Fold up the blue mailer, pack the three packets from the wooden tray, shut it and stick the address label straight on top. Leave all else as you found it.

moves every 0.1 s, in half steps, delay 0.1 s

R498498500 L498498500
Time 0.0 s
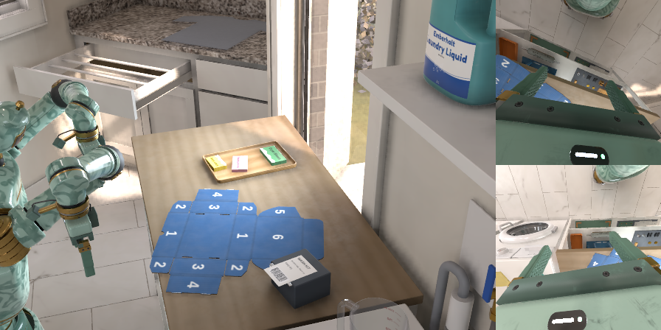C530 R396711521500600501458499591110e399684587 L377720629499600500458500591110e346678693

R498494498 L498494498
R496482498e494484498 L496482498e486472494
R494468498500500498500e486470496 L496466498500500498500e476450492
R494454498e482460496 L494452498e472440489
R496450498e480456496 L494448498e474442487
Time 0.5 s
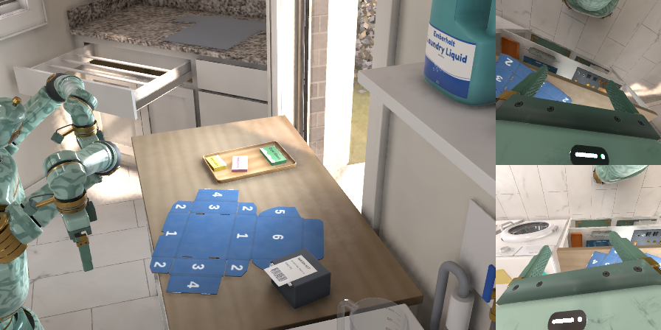C530 R396706521500600501458500591110e397680587 L377715629500600500458500591110e344672692

R500460500e482462496 L500458500e480452488
R500464500e484466498 L500464500e484458490
R500462500e486466496 L498464500e484458490
R498464500e486466496 L498464500e486460490
R498466500e486468496 L500464500e486460490
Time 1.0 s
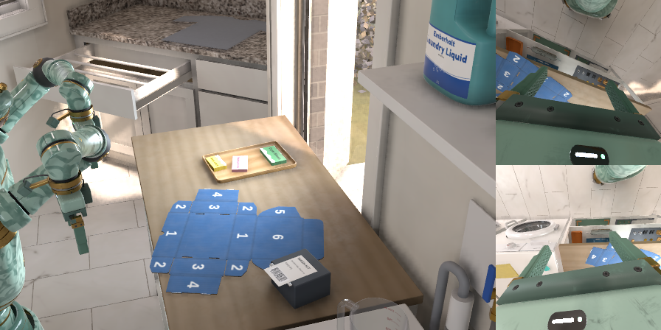C530 R395694521500600500458500591110e392670586 L376703628500600500458500591110e337658689

R500464500e486466496 L502466500e486460490
R500462500e486466496 L500464500e488460490
R500464500e488466496 L500462500e488460490
R502466500e488468498 L500466502e488460490
R502472502e490474498 L502474502e490464492
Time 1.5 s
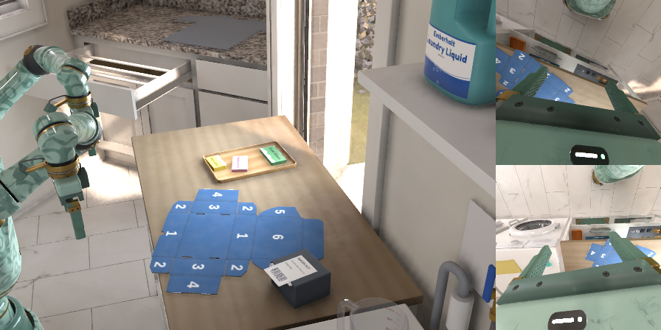C530 R395685521500600500458500591110e388660586 L376693629500600500458500591110e334647687

R502484502e494486500 L502486502500500500500e496476496
R502496502500500502500 L500496500
hold
R500500500500500500500
L498496500500500500500
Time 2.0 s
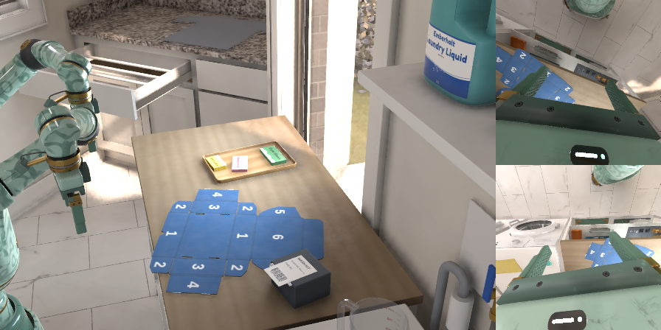C530 R396682522499600500458499591110e387657586 L377691629499600500458500591110e332642686

R496496498
B501500499
B503501496
B505503492
B507504489
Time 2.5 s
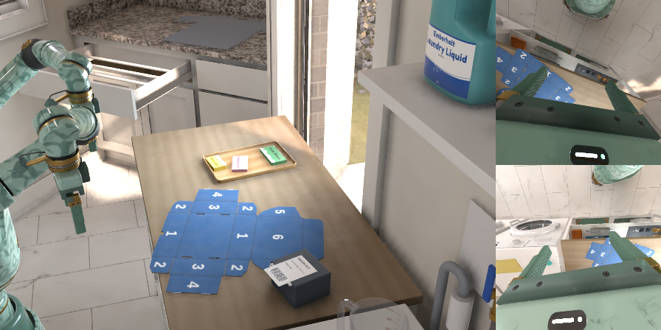C530 R396682521499600500459499591110e388657585 L378691629499600500459500591110e334642686

B510505486
B513506482
B515507478
B517508475
B519509473
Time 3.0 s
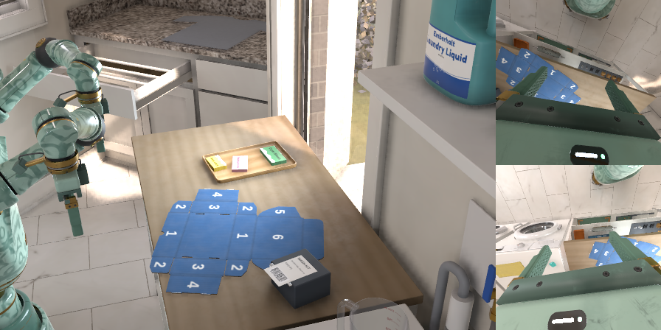C530 R396682519500600500465499594110e391657584 L385691628499600500465500594110e343642688

B521510471
B522511468
B523511466
B524511466
B525512465
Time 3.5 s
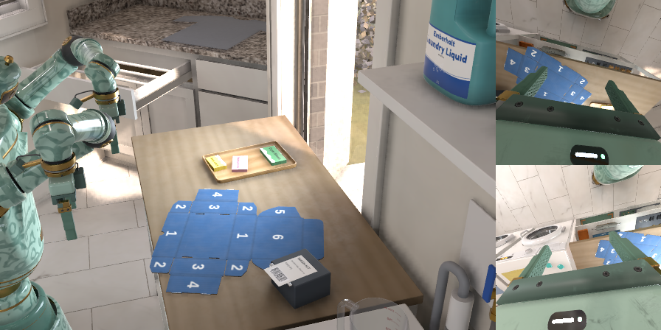C530 R395682516500600501477499597110e398657581 L398691625499600500477500597110e363642689

B525512464
B525512463
B526512464
B525512464
B524511465
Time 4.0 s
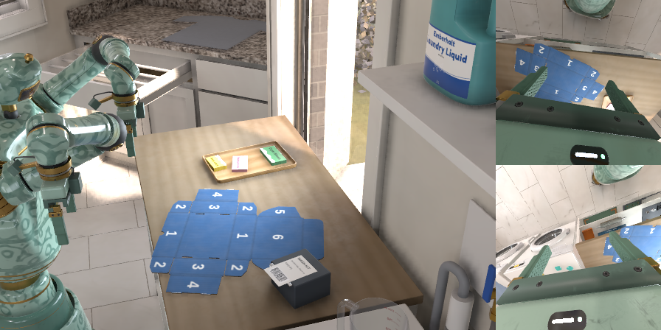C530 R394682513500600501490499600110e406657577 L412691620499600500490500600110e386642689

B523511467
B522510469
B521510470
B519509473
B517508476
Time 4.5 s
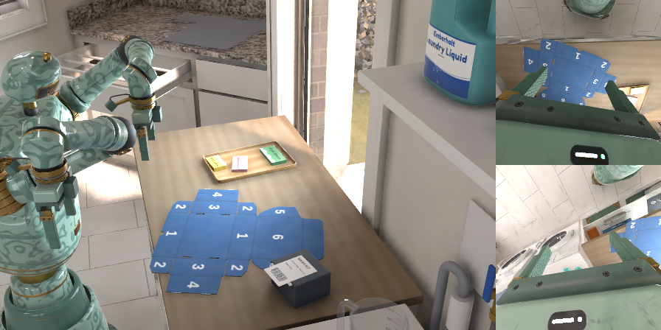C530 R393682509500600501503499600110e413657571 L423691614499600500503500600110e407642685

B515507479
B512506482
B510505485
B508504489
B505503492
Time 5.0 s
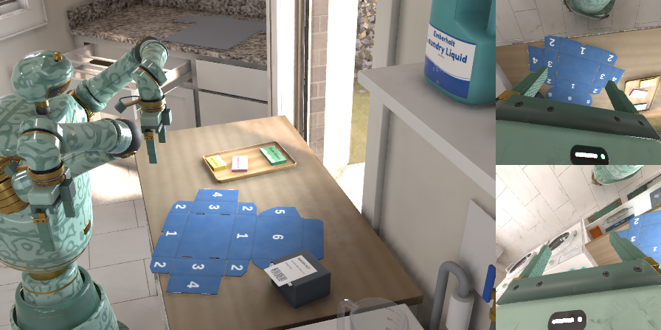C530 R392682508500600501510499600110e416657568 L430691610499600500510500600110e419642682

hold
L497498499
hold
hold
hold
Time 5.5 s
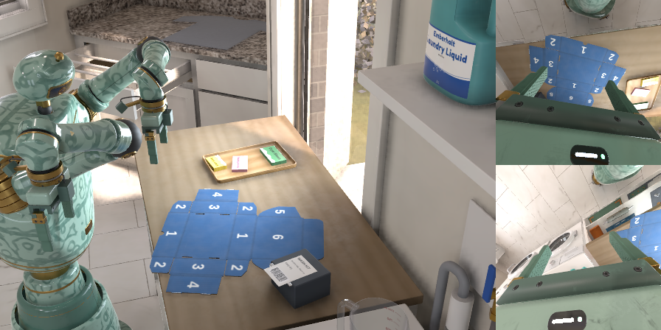C530 R392682507500600501511499599110e417657567 L430691609499600500511500599110e422642681

hold
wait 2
R497500499500502500500
R491500496498506504500
R483500492497510507500
R474502488495516510500
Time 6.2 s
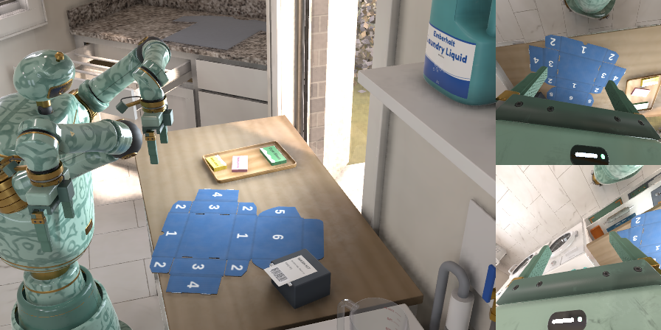C530 R391682507499600500513500599110e417658567 L431691609499600500511500599110e422642681

R464502485491522513500
R459500483491526515500e508524476
R451496481487532520500e507528470
R443492481482536523500e512546466
R436488484479542527500e511556458
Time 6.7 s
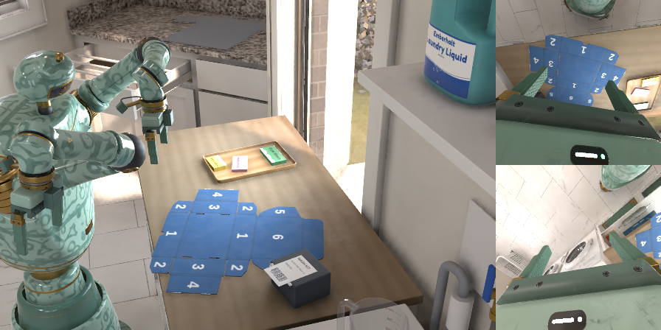C530 R381682503485599493534512593110e420664560 L431691609499600500511500599110e422642681

R431482489476546529500e507560451
R429472493469548534500e502562451
R428462498465550538500e499570449
R432450508458552543500e492578442
R438440518451552545500e484586437
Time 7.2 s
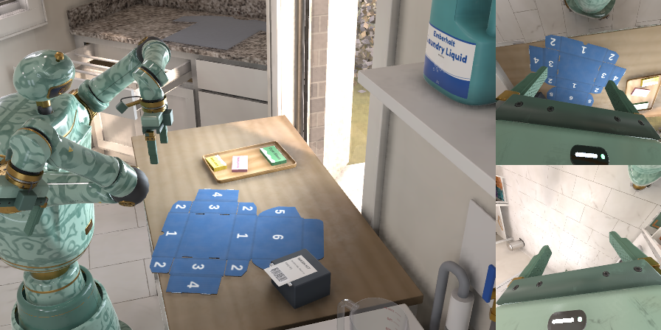C530 R362676500451585483561548563110e421681547 L430691609499600500511500599110e422642681

R447430529444550550500e475588438
R462420541437548554500e465588437
R482412554427546557500e454590434
R505410568419540563500e441588433
R532414581413532569500e431586435
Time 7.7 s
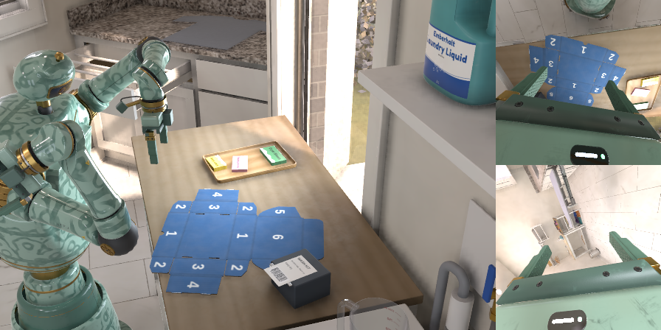C530 R350656509410539479541591493110e413704529 L430691609499600500511500599110e422642681

R560426592410524575500e419580435
R588444603406514580500e406570434
R614470613404504588500e397558435
R635502625408498598500e388546438
R660544642418504610500e386530442
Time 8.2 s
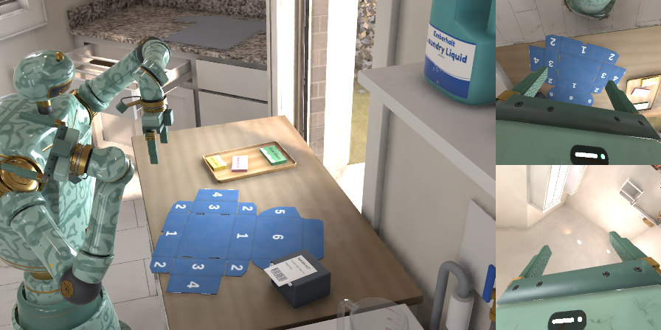C530 R369638535410456498476552418110e390725512 L431691609499600500511500599110e422642681

R670582653437534603500e398514451
R659602643454574574500e428504468
R647602620463604535500e458498482
R643596592462622500500e480498491
R644590563455630477500e495498496
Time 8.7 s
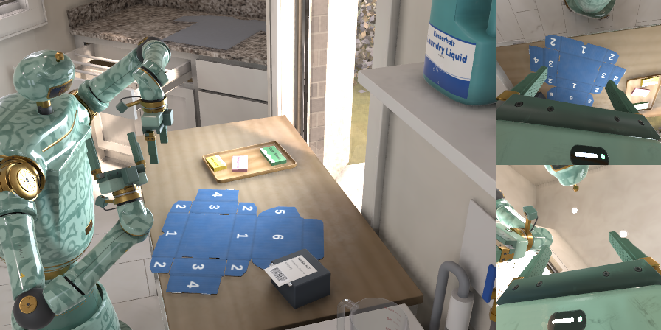C530 R413658572481418555428474436110e368729502 L431691609499600500511500599110e422642681

R646582536448628466500e502496496
R643570509443618465500e508492497
R635560489442604472500e511486495
R623550474449586490500e515480493
R607540468458566512500e519470488
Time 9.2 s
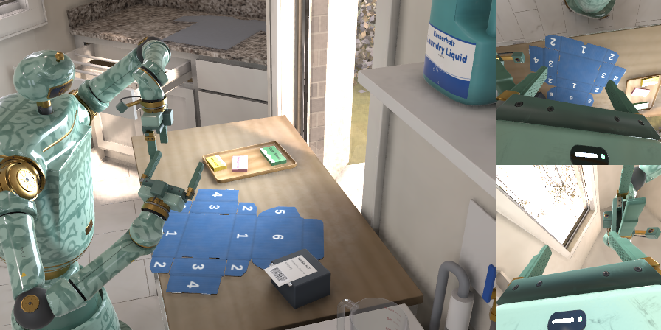C530 R452680581543447573412494547110e370729502 L431691609499600500511500599110e422642681

R587534469475544535500
R562532478493526552500e520452483
R537534491503514562500e519452486
R517542504509506567500e519454486
R503552512510502569500e520456490
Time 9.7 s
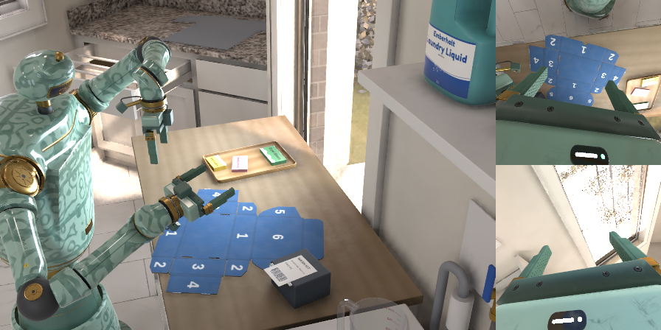C530 R473691575579484560438479576110e375719498 L431691609499600500511500599110e422642681

R492560517506502570500e522458493
R478566521501502570500e524458497
R466572524497502570500e526460500
R454572524492500566500e528460504
R445568521486500563500e529462505
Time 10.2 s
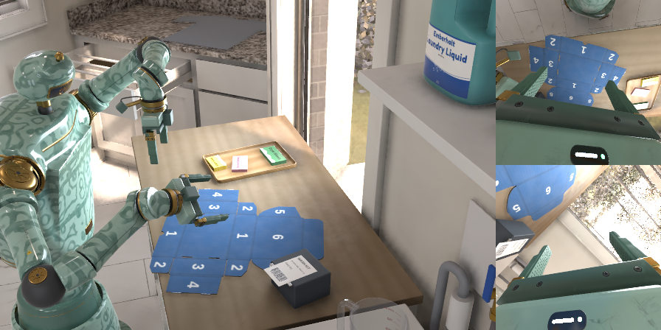C530 R469709581573535558467443575110e381708497 L431691609499600500511500599110e422642681

R438562513482500561500e528464506
R433554507479498556500e527464509
R432544498476498548500e524464508
R435536491474498545500
R438528485473498540500
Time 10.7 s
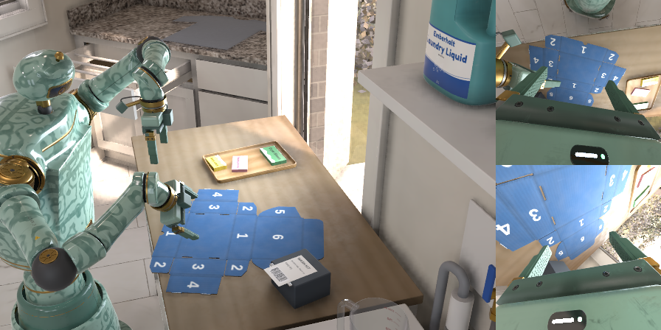C530 R452726583543577548498448585110e387698499 L431691609499600500511500599110e422642681

R443520481474498533500
R447512479473498529500
R452508476475498525500
R459504476478498521500
R466502479481498519500
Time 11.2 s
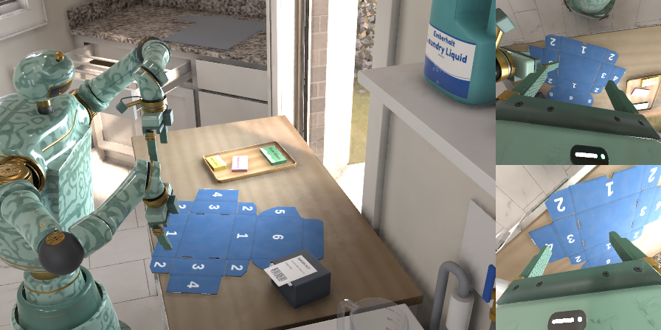C530 R437732578516595526510472595110e392689501 L431691609499600500511500599110e422642681

R472498482484498515500
R478498483486498511500
R482498486488498510500
R486496490490500506500
R491498494495500503500
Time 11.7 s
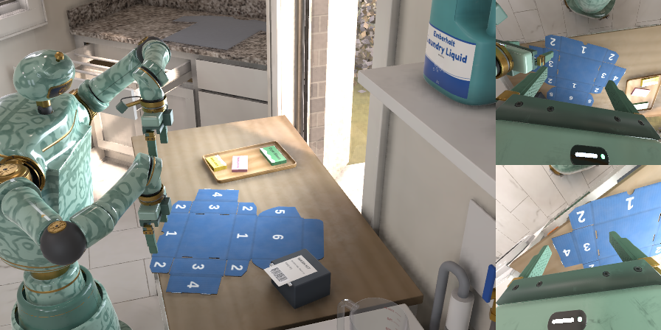C530 R430732572503599511511489599110e394684502 L431691609499600500511500599110e422642681

R496498498
hold
hold
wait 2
L502514506488482519460
L507528512474464542460
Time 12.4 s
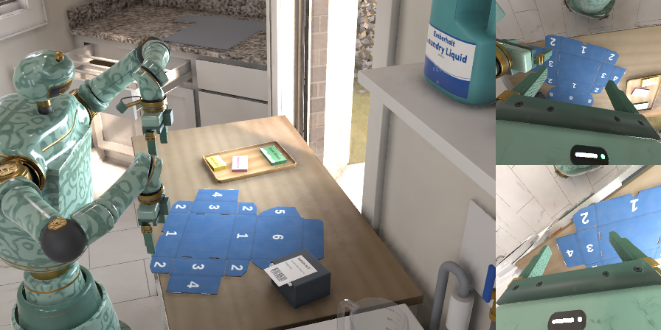C530 R429732571501600509511491599110e394683502 L431691609499600500511500599110e422642681

L512536519466450559460
L512536519464438567475
L509534518468432572500
L512528519470432573500
L514522519475432573500
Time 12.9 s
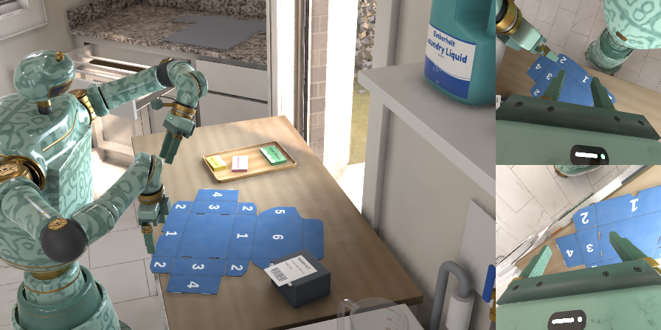C530 R429732571501600509511491599110e394683502 L433700613458582461455518587050e432669701

L517518520479432575500
L519512519482432577500
L522510519485432578500e454572576
L523508521489434580500
L524506523490436582500
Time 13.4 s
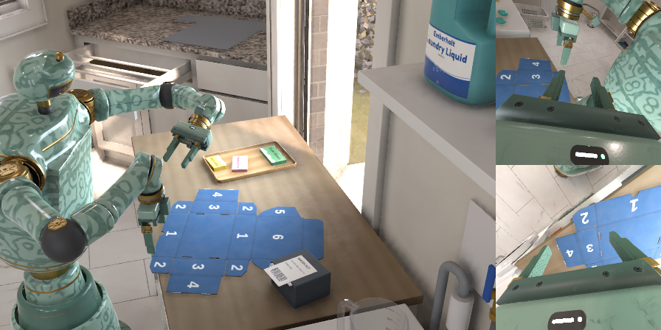C530 R429732571501600509511491599110e394683502 L438705618456536418410479539050e424696724

L526506522491438584500
R499504498498500501460 L526506522492442585500
R497526499498500501460 L526510522492444585500
R497552499500500500460 L525514525492446588500
R499574498500500500480 L522518524493448590500
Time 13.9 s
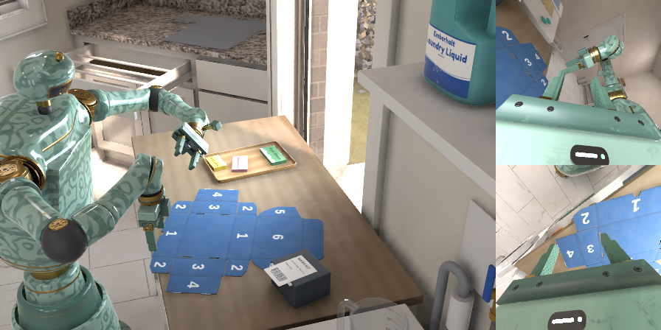C530 R429734571501600508512492599069e394684502 L445707625495508400446416496050e409704740

R497584499e496560500 L521524522493448590500
R497574499e497552502 L517530523493450590500
R497556499 L513538525492450592500
R497530499499498498500 L510546527494448591500
L506554529495448590500e504450500
